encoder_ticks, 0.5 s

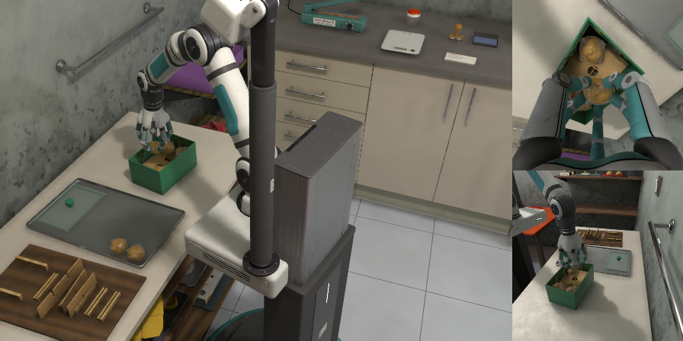R joints 15 30 101 4 46 -6, 597 -131 150, 6 3 -100, 98 -20 5, 41, tips 0 -28 146, 25 -8 146, 17 23 147, -16 23 147, -27 -8 146. Torso joints 648. Base. Camera -548 920 1223, 45 -65 -62, -82 -57 0
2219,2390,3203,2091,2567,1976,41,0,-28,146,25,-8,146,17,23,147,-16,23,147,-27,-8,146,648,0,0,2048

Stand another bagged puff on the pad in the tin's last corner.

2220,2456,3209,2104,2492,1963,26,0,-24,145,24,-8,145,14,19,145,-14,20,145,-22,-7,145,648,0,0,2048
